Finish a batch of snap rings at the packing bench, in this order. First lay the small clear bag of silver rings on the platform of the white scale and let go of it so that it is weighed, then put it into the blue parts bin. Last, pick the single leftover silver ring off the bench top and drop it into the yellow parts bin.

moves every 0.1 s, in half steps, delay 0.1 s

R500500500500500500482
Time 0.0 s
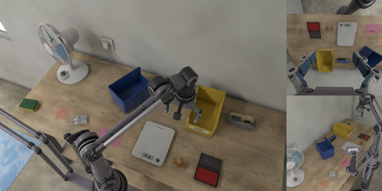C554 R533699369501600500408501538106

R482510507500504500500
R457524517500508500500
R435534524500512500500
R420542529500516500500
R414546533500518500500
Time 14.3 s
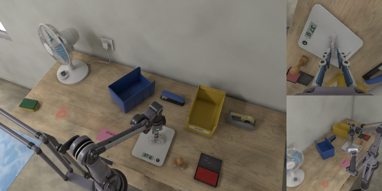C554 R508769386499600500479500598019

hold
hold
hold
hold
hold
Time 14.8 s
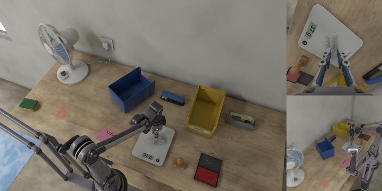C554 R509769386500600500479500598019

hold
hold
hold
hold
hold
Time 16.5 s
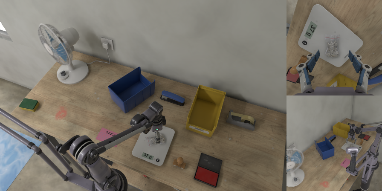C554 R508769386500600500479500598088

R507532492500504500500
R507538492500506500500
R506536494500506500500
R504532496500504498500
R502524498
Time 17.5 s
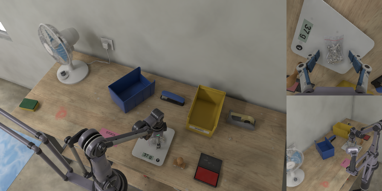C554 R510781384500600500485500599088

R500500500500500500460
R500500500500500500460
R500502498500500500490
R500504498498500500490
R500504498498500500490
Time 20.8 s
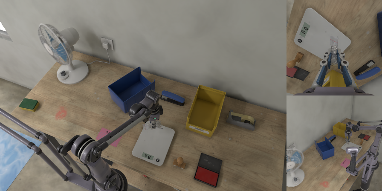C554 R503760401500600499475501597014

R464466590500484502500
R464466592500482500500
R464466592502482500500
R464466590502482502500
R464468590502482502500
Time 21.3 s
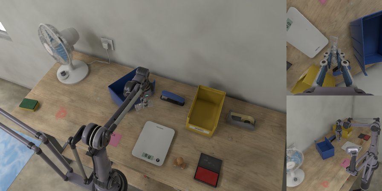C554 R492750429500600499458501591014

R464470592502484500500
R464478594500484500500
R464492594500484500500
R465518588502484500500
R469546578502484500500
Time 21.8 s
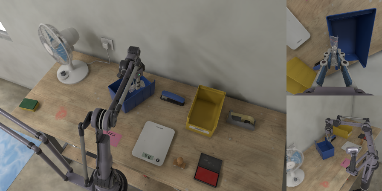C554 R483746452500600499445501584014

R478572558502486502500
R486590537502488502500
R493596518
R496592506500498500500
R500580500
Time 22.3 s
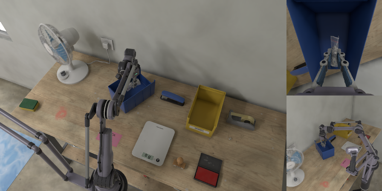C554 R478768463500600500437500578014

R500566500
R500550500
R500536500500500500540
R500518500500500500540
R500506500500500500540
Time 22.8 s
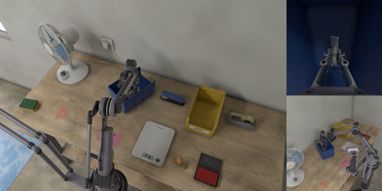C554 R478783463500600500437500578034

R500500500500500500528
hold
hold
hold
hold
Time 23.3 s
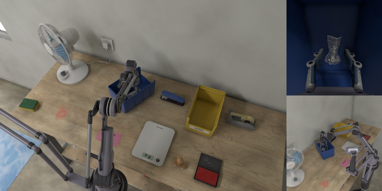C554 R478783463500600500437500578062

hold
hold
hold
R500468500
R500432500
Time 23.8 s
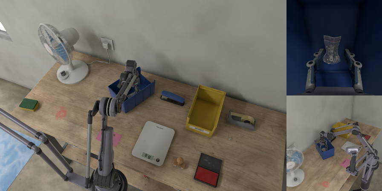C554 R478782463500600500437500578062

R502408498
R508398496500500500473
R521398487
R535404478
R556420466
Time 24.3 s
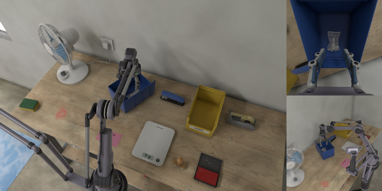C554 R482754461500600500437500578035

R573440457
R585460451
R591478448
R593490446
R593498446
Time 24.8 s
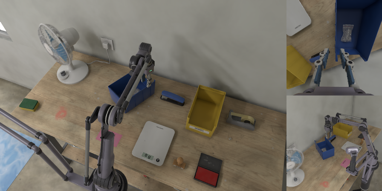C554 R505744447499600500437500578035

R593502446
R593502446
R593502446
R593502446
R593502446
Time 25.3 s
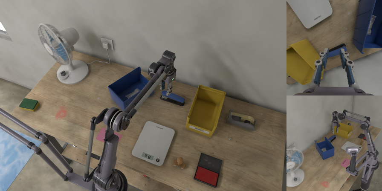C554 R529744434499600500437500578035

R593502446
R593502446
R593502446
R593502448
R593502448
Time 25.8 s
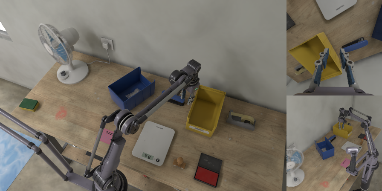C554 R557745418499600500437500578035

R595502446
R595502446
R593502446
R593502446502500498500
R593508446504500494500
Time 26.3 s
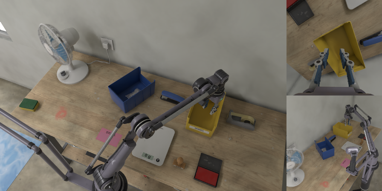C554 R581745404499600500437500578035

R593516448503500490500
R589532450503500488500
R581548455503500488500
R566568464
R548586473
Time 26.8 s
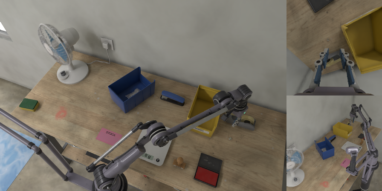C554 R605754391508600503437502578035

R529598484498500504500
R511600491497500508500
R502586498495500510500
R500566500495500510500
R498536502
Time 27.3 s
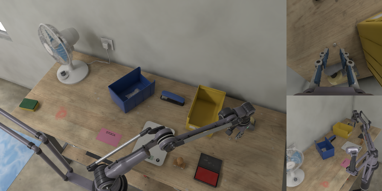C554 R610779387502600501437501578035

R498512500
hold
R500498500
hold
hold
R496510498
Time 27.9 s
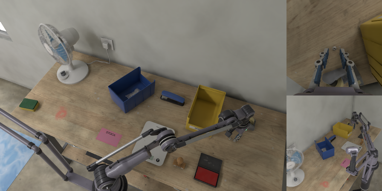C554 R610782387500600500437500577035

R492520495
R494520496
R498516498
hold
hold
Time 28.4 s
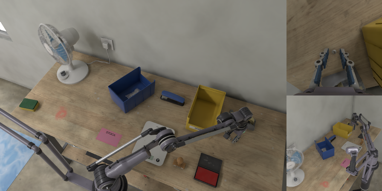C554 R609786387500600500437500577035

R500506500500500502490
R500506500500500502490
R500506500500500500490
R498506504500500500475
hold
hold
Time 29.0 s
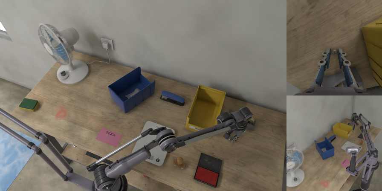C554 R609786387500600500437500578014

R500502498
R500490498
R500472498
R500448500
R500438500
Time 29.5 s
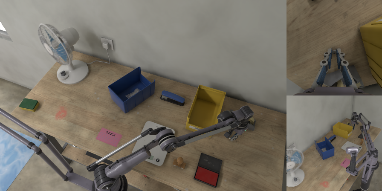C554 R609778387500600500437500578013

R500460500
hold
hold
R500500500
R500494502
R498470502504500496500
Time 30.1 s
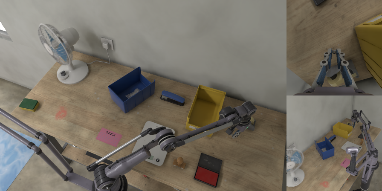C554 R609774387500600500437500578013

R496442506505500490500
R489422515505500488500
R476412528503500492500
R462420540502500496500
R449438553
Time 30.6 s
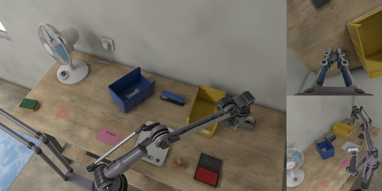C554 R604754393507600503437502578013

R440458566500500502500
R434478570498500506500
R432500570495500510500
R434522568495500512500
R444550560497500508500
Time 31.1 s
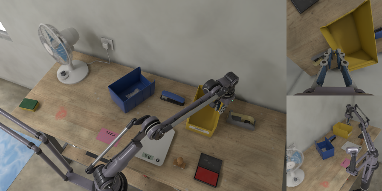C554 R586750411502600500437501578013

R455572549
R470586534500500502500
R481592519
R491584511
R496568504
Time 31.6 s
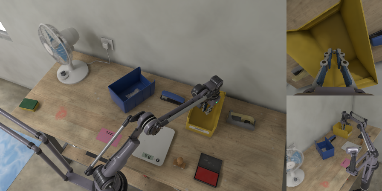C554 R578773420500600500437500578013

R500538502
R500512500
hold
hold
R500498500500500500532
hold
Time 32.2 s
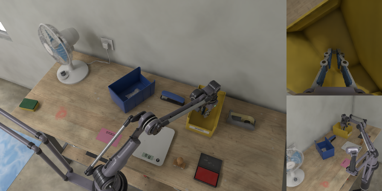C554 R578778420500600500437500578013

R500500500
hold
hold
hold
R500494500
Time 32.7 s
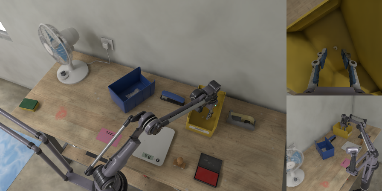C554 R578778420500600500437500578046

R500468500
R500440498
R496416496
R494402494
R488400493
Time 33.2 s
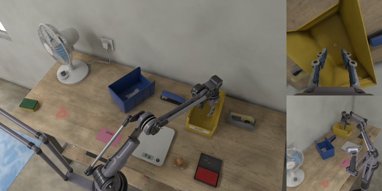C554 R577760419500600500437500578046

R483402489
R479416485
R479436483
R487466491
R496490496
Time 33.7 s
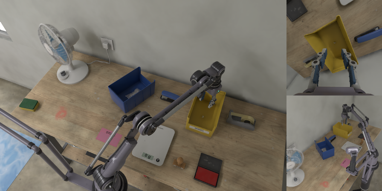C554 R573740416500600500437500578045

R500498500
hold
hold
hold
hold
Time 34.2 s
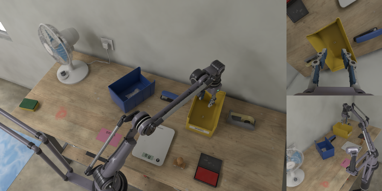C554 R573740416500600500437500578045

hold
hold
hold
hold
hold
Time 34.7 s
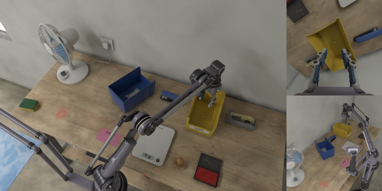C554 R573740416500600500437500578045

done
